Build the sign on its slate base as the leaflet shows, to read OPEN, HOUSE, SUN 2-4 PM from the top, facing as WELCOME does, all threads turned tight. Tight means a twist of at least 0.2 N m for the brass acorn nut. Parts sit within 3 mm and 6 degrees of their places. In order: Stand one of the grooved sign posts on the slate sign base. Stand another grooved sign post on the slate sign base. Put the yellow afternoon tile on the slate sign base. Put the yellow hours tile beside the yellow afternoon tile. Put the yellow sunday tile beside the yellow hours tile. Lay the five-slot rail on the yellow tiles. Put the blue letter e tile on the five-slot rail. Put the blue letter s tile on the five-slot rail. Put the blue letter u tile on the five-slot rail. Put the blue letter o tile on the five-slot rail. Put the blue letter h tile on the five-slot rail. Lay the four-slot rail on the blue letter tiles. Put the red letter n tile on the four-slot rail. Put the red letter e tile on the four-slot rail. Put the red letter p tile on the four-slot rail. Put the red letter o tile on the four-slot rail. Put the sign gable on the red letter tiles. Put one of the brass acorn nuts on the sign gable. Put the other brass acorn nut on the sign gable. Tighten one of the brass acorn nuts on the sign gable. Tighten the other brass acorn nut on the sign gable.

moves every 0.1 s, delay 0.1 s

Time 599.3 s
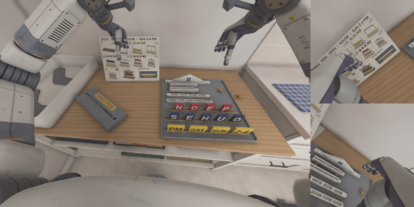C551 R571552358500600500511500599096t515488623i521606624m504606625r487607622l472604602e619551288 L465554372500600500489500401096t515512623i521394624m504394625r487393622l472396602e397546314 E506551

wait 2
R498501500500500501500
R496502500499501504500
R493504499498501506500e502499498 Le500500500
R490505499497502509500e503498497
R487505498497503512500e504497496 Le499498499
R484506498496504515500e504497495
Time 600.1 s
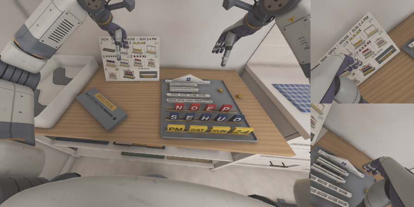C551 R567555358491600497513504599096t515488623i521606624m504606625r487607622l472604602e620552287 L465555372500600500489500401096t515512623i521394624m504394625r487393622l472396602e397546314 E506551

R482506497494505517500e504497495
R480505496492506520500e504497495
R478505495491508523500e506498493
R476504493489510526500e506498493
R475501492486512528500e506498493
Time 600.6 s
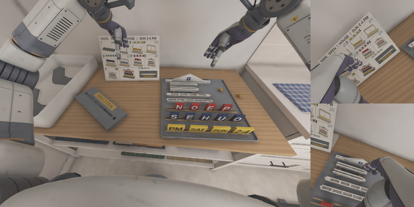C551 R556556356459590489519520596096t515488623i521606624m504606625r487607622l472604602e622549284 L465554372500600500489500401096t515512623i521394624m504394625r487393622l472396602e397545314 E506551

R475499492483514531500e507498492 Le500502500
R476496494480517533500e506497492
R478492495476519535500e508498489
R481486498473521536500e507495490
R484483500469523538500e507497490
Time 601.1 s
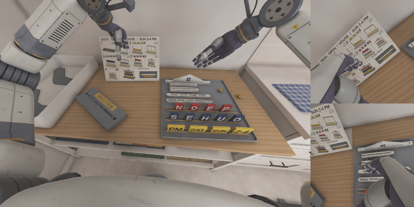C551 R543553352415550484521561577096t515488623i521606624m504606625r487607622l472604602e626548280 L465554372500600500489500401096t515512623i521394624m504394625r487393622l472396602e397546314 E506551

R489479504466525539500e508497488
R493474509463526542500e508499488
R499471515460527544500e507498489
R503468520457526546500e506498490
R507465524456526549500e506498490
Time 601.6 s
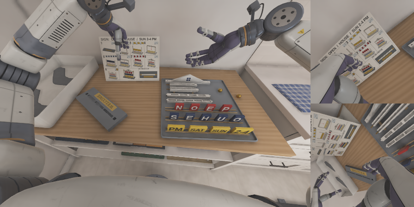C551 R538538358403481517485596524096t515488623i521606624m504606625r487607622l472604602e629547274 L465554372500600500489500401096t515512623i521394624m504394625r487393622l472396602e397546314 E506551

R508464526458525550500e504499493
R508466525462523548500e503500495
R507470522466520545500e501500498
R505474519470517542500e500499500
R504480515473516539500
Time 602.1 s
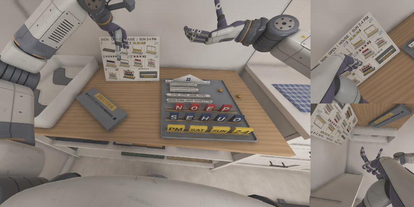C551 R544521372454449573419557488096t515488623i521606624m504606625r487607622l472604602e630547273 L465554372500600500489500401096t515512623i521394624m504394625r487393622l472396602e397546314 E506551

R504485512474515537500
R506491509474515536500
R508498507474515535500
R511505505473515535500
R514511502471515535500
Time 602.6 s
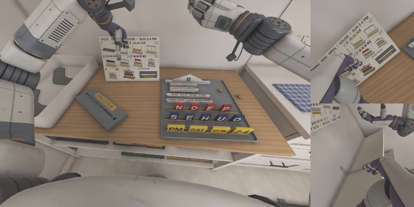C551 R548516378498470595400501498096t515488623i521606624m504606625r487607622l472604602e629546274 L465554372500600500489500401096t515512623i521394624m504394625r487393622l472396602e397546314 E506551

R517516499469516535500e499495501
R519521495468517535500e499489499
R519524490468517534500e500487497
R520527485467518534500e501487495
R519528480467518533500e502489494
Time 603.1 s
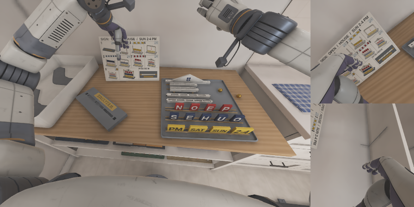C551 R558528376526534590423451541096t515488623i521606624m504606625r487607622l472604602e629542274 L465554372500600500489500401096t515512623i521394624m504394625r487393622l472396602e397546314 E506551

R517528475468519530500e503489493
R514525472471518526500e502488493
R512522469473518523500e502487492
R509520468475517520500e502488492
R507517468477516518500e501489493
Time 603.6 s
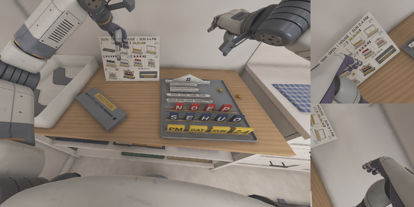C551 R565543361520583553467455583096t515488623i521606624m504606625r487607622l472604602e630537270 L465554372500600500489500401096t515512623i521394624m504394625r487393622l472396602e397546314 E506551

R506515468478515515500
R505512468480514512500
R504510470482512510500
R504508472484511508500e501492494
R503506475486510507500
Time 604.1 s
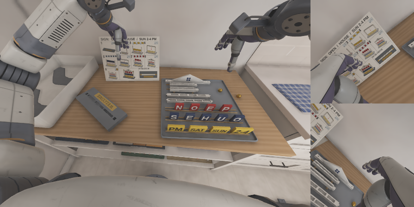C551 R567550344507598519497482598096t515488623i521606624m504606625r487607622l472604602e631534267 L465554372500600500489500401096t515512623i521394624m504394625r487393622l472396602e397546314 E506551

R503505478489508505500
R502504482491507504500
R502503486493505502500
R501501491494504502500
R500500495
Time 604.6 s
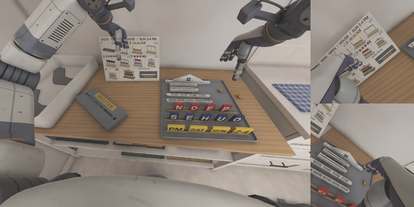C551 R568553334501600502510498599096t515488623i521606624m504606625r487607622l472604602e631532265 L465554372500600500489500401096t515512623i521394624m504394625r487393622l472396602e397546314 E506551

hold
hold
R500500500
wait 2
B500500503
B500500513
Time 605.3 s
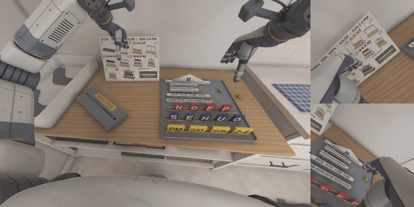C551 R568552333500600500511500599096t515488623i521606624m504606625r487607622l472604602e631532265 L465554372500600500489500401096t515512623i521394624m504394625r487393622l472396602e397546314 E506551

B500500526
B500500539
B500500550
B500500560
B500500569
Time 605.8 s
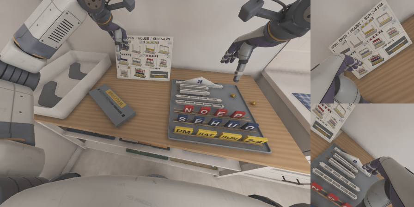C551 R568553333500600500511500599096t515488623i521606624m504606625r487607622l472604602e631532265 L465554372500600500489500401096t515512623i521394624m504394625r487393622l472396602e397546314 E506551

B500500575
B500500579
B500500581
B500500581
B500500576
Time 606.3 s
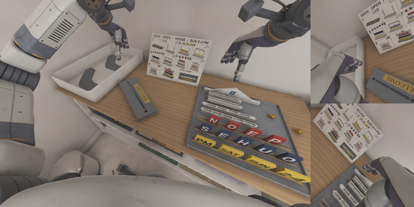C551 R568552333500600500511500599096t515488623i521606624m504606625r487607622l472604602e633532262 L465554372500600500489500401096t515512623i521394624m504394625r487393622l472396602e400546316 E506551

B500500572
B500500564
B500500555
B500500543
B500500532
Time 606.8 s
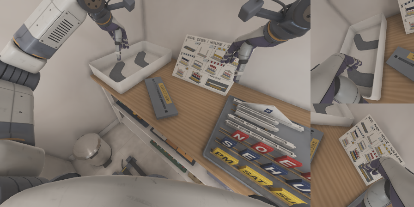C551 R568552333500600500511500599096t515488623i521606624m504606625r487607622l472604602e632532265 L465554372500600500489500401096t515512623i521394624m504394625r487393622l472396602e398546314 E506551

B500500519
hold
hold
hold
hold
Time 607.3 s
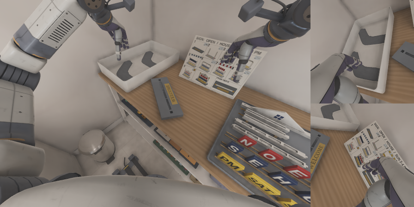C551 R568552333500600500511500599096t515488623i521606624m504606625r487607622l472604602e631532265 L465554372500600500489500401096t515512623i521394624m504394625r487393622l472396602e397546314 E506551

hold
E499500
E486492
E459477
E428459
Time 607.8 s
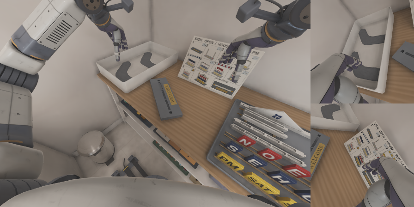C550 R565553335500600500509500600096t515488623i521606624m504606625r487607622l472604602e631533268 L461554371500600500492500400096t515512623i521394624m504394625r487393622l472396602e395546311 E504550

E407447
E407447
E430460
hold
hold
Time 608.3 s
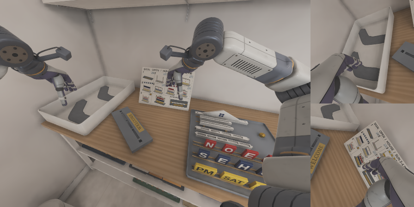C536 R516557350500600500466500594096t515488623i521606624m504606625r487607622l472604602e603537317 L407559340500600500534500406096t515512623i521394624m504394625r487393622l472396602e372551258 E480536

hold
hold
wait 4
Ri501500500r500489501l500498501
Ri502500500m501500500r500458494l502476507
Ri502500500m502500500r502437467l506446496
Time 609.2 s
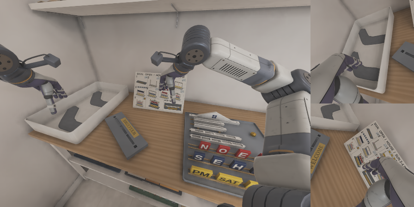C535 R514558351500600500464500593096t515488623i521606624m504606625r487604622l472604603e601538320 L404559338500600500536500407096t515512623i521394624m504394625r487393622l472396602e371551255 E478535

Rm502500500r503449448l507439468
Rl504463454
Rl502489463
Rl501500487
Rt500501500i501499500m500499500r500501495l500500495
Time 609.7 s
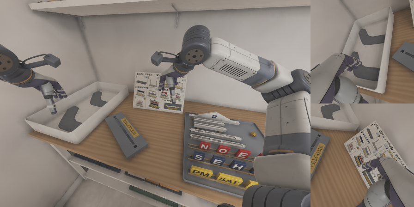C535 R514558351500600500464500593096t515488623i523606624m506606625r490539571l479539563e601538320 L404559338500600500536500407096t515512623i521394624m504394625r487393622l472396602e371551255 E478535

R504504502t500512501i501485501m500488500l500500497
R511510506i500485501
R522520512500501499500t500514501i500487500m500488500
R533530517500503498500t500511500i500488500m500488500
R541538520500506497500t500512500i500488500m500488500
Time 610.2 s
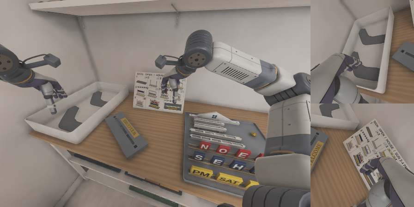C535 R518561353500600500464500593077t515500624i524590625m506594625r490540566l479539560e605541318 L404559338500600500536500407096t515512623i521394624m504394625r487393622l472396602e372551255 E478535

R545543521500509495500t500513500i500488500m500488500
R546544521501513493500t500512500i500488500m500488500
R546543521501517490500t500510500i500490500m500488500
R546542521501519489500t500509500i500495500m500489500
R547541522501518490500t500502500i500497500m500495500
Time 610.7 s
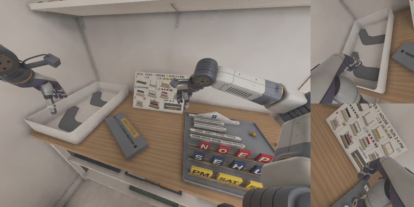C535 R539581363510600500481502598040t515518624i524571625m506575625r490540566l479539559e615551309 L404559338500600500536500407096t515512623i521394624m504394625r487393622l472396602e371551255 E478535

R548542523501516491500t500503500m500497500e509508489
R548542523501515491500t500502499i500498499m500498499
R547542523501514492500t501513497i499493498m500493498r500500498l500501498
R545543522500513492500t500505499i500497499m500497499r500500499l500501500
R544542521500512493500t501511498i499495500m500495499r500500497l500500498
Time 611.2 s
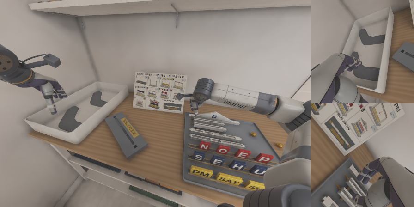C535 R565603374525597495511502599021t516529623i523565624m506565624r490540565l479539558e619556304 L404559338500600500536500407096t515512623i521394624m504394625r487393622l472396602e371551255 E478535

R542541520501510493500t499495501i500504501m500504501r500500501l500500501
R535534517501508495500
R525525512501506496500t499493502
R513514507
hold
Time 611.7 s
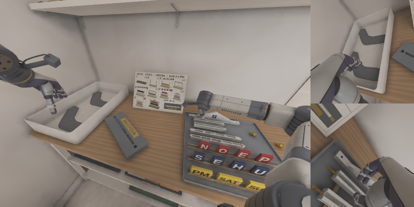C535 R583620382533594491526500597028t515526624i523568625m506568625r490540566l478539559e619559304 L404559338500600500536500407096t515512623i521394624m504394625r487393622l472396602e371551255 E478535

hold
R500500500500501500500
R500500500
hold
R499501500
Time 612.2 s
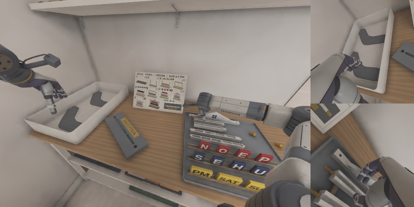C535 R583621382533594491527500596028t515525625i523568625m506568625r490540566l478540559e619559305 L404559338500600500536500407096t515512623i521394624m504394625r487393622l472396602e371551255 E478535

R499507500
R500514500501499501500t500506500i500496501m500496501
R500518500
R500517500t500506500i500495500m500495500
R500510500t500505500i500493500m500494500
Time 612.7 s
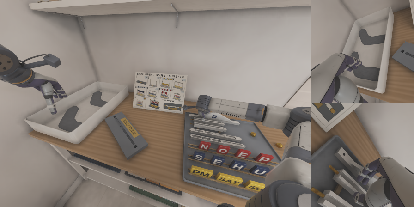C535 R583625382533594492526499597021t515529625i523566626m506566626r490540566l478540559e619560305 L404559338500600500536500407096t515512623i521394624m504394625r487393622l472396602e371551255 E478535

R500504500t500501499i500498499m500499499
Rt501506498i500497499m500497499r500500499
Rt502512496i499496498m500496497r500500497l500500498
Rt502514496i499494498m500495498l501500497
Rr500500497
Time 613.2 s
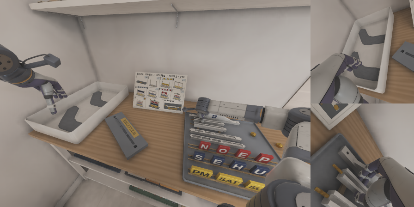C535 R583628382533594492526499597018t515530624i524563626m506563625r490540565l478540559e619561305 L404559338500600500536500407096t515512623i521394624m504394625r487393622l472396602e371551255 E478535

Rt501512497m500495498r500500497l501501498
Rr500500497l501500498
Rr500500497l500500498
hold
Rr500501497l500500498
R500496500
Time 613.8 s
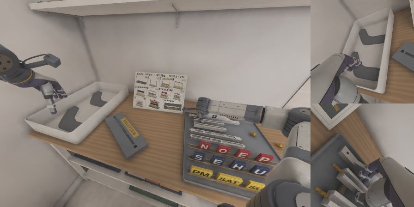C535 R583628382533594492526499597018t515531624i523563625m506563625r490540560l479540554e619561305 L404559338500600500536500407096t515512623i521394624m504394625r487393622l472396602e371551255 E478535

R500489500l500501498
R494486502r499501498
R485488504e493495510
R470490508501501502500e485495519
R456487512502502503500r500502499l500501499e478495526
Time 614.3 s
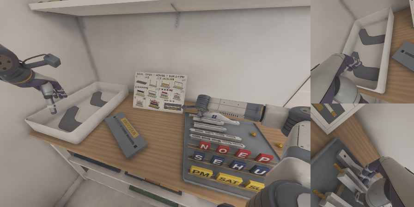C535 R581624383532594492526499597018t515531624i523563625m506563625r490541557l478541552e618560306 L404559338500600500536500407096t515512623i521394624m504394625r487393622l472396602e371551255 E478535

R445485515503502505500e471497531
R441482516504502506500e468496531
R439482517506503509500
R440481518507504511500
R441481519509505513500
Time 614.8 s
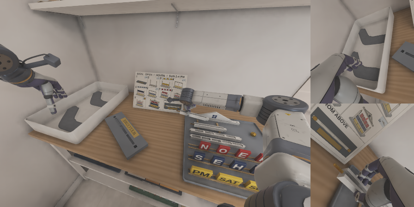C535 R556616390524597497530496595018t515531624i523563625m506563625r490543556l478542551e605558320 L404559338500600500536500407096t515512623i521394624m504394625r487393622l472396602e371551255 E478535

R442481519510506516500
R443481519513507519500e473500516
R444481519515508523500e476500514
R445481518517510526500
R446482516517510527500
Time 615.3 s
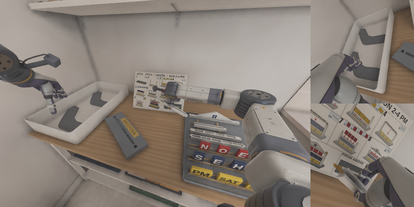C535 R523606402492598518544488589018t515531624i523563625m506563625r490543556l478542551e588558330 L404559338500600500536500407096t515512623i521394624m504394625r487393622l472396602e371551255 E478535

R447484513518510528500
R447485511519510528500
R446487507518511528500e473516509
R443488503518510528500e465517510
R439489498517510526500e457518510
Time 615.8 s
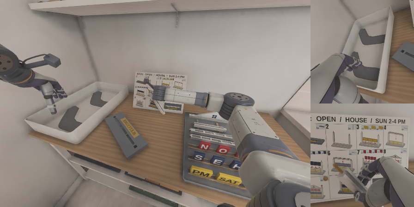C535 R496598409457576549564488576018t515531624i523563625m506563625r490543556l478542551e575565335 L404559338500600500536500407096t515512623i521394624m504394625r487393622l472396602e371551255 E478535

R436491493516509524500e451521508
R435491489513507520500e445529504
R436493485510506516500e441540497
R438495481508505512500e438542491
R438496479506504509500e436537486
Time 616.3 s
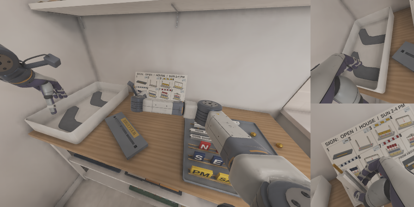C535 R468593406444547568576495565018t515531624i523563625m506563625r490543556l478542551e555577337 L404560338500600500536500407096t515512623i521394624m504394625r487393622l472396602e371551255 E478535

R439496478505502506500e437522485
R438496476503502505500e438509484
R444496477503501503500e446498485
R453498479502501502500e454496485
R468501485e469497488
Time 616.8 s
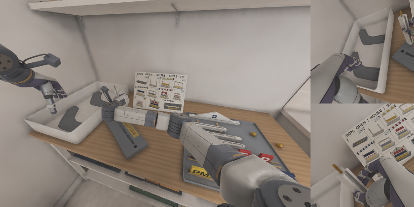C535 R438590396442535574579499562018t515531624i523563625m506563625r490543556l478542551e525586330 L404559338500600500536500407096t515512623i521394624m504394625r487393622l472396602e371551255 E478535

R483505492500500501500
R494505498
hold
Rt502512497
hold
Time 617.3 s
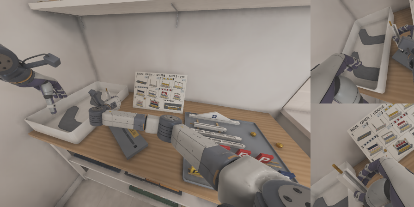C535 R429592392442534574579500561018t515531624i523563625m506563625r490543556l478542551e516586327 L404559338500600500536500407096t515512623i521394624m504394625r487393622l472396602e371551255 E478535

hold
R500503499
R500505498
R500507498501500501500
R500506498
R500506499
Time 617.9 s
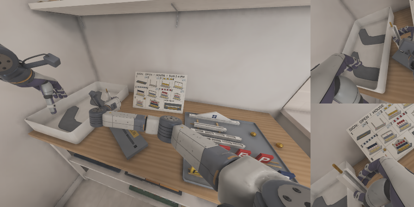C535 R429594391442533574579500562018t515531624i523563625m506563625r490543556l478542551e516587326 L404559338500600500536500407096t515512623i521394624m504394625r487393622l472396602e371551255 E478535

R500505499
R500505500
R500506500
R500505500
hold
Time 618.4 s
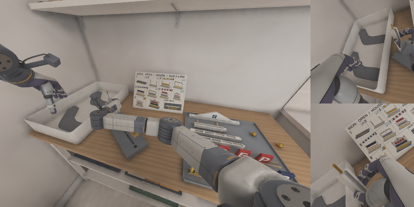C535 R429596391442533575579500561018t515531624i523563625m506563625r490543556l478542551e516589326 L404559338500600500536500407096t515512623i521394624m504394625r487393622l472396602e371551255 E478535

hold
hold
R500502500
R500505500
R500508500
R500507500
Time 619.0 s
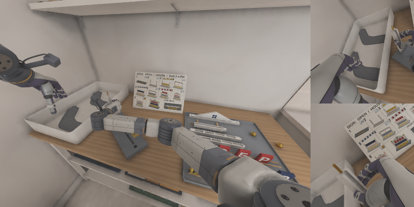C535 R428598391442533575579500562018t515531624i523563625m506563625r490543556l478542551e516589325 L404559338500600500536500407096t515512623i521394624m504394625r487393622l472396602e371551255 E478535

hold
R500502500
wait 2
R500501500t501506498i500497499m500498499
R500500500t499500500i500499500m500499500
Rt500498500i500502500m500502500
Rt500496500i500504500m500504500
Rt500495500i500506500m500506500r500499502l500499501
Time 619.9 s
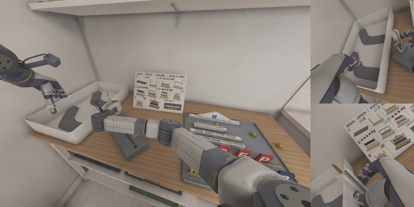C535 R428599391442533575579500561021t515529625i524565626m507565625r490543556l478542551e516590325 L404559338500600500536500407096t515512623i521394624m504394625r487393622l472396602e371551255 E478535

Ri500504500m500504500r500497503l500500503
Rr500499505l500499504
R503498497r500499503l501497504
R508495490r500501505l501498505e511499505
R514495487500499499500t500501500i500499500m500499500r500499505
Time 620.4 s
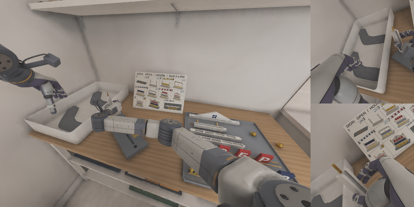C535 R429599390442533575579500561030t515524625i524569625m507570625r490541561l478539556e516590325 L404559338500600500536500407096t515512623i521394624m504394625r487393622l472396602e371551255 E478535

R517497489499499497500r500499505
R526502491496498494500r500500502l500500502
R539506491493498490500r500500501
R554509491491497486500e551502513
R563510491489496483500e558497513
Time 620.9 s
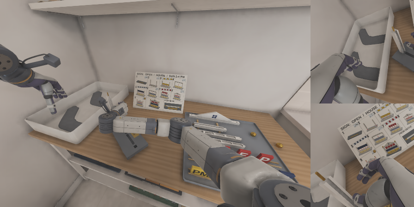C535 R442600385444543571577496564028t515525625i524568625m507569625r490540566l478539560e528592329 L404559338500600500536500407096t515512623i521394624m504394625r487393622l472396602e372551255 E478535

R567510490488496481500e560494511
R567510490487496481500e559492507
R566510491487495480500
R567510492487495480500
R567511493487495479500e555486497
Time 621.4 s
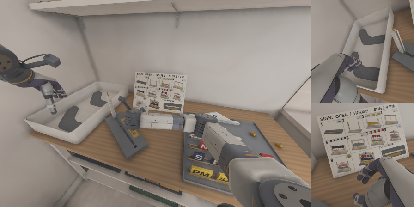C535 R475606379457571555569487571028t515525625i524568625m507569625r490540566l478539560e556589333 L404559338500600500536500407096t515512623i521394624m504394625r487393622l472396602e371551255 E478535

R567510495486495479500e552482495
R566509497486495478500e549482492
R566509499485495477500e546481490
R566508502484495475500e542480489
R565507504483494475500e535479489
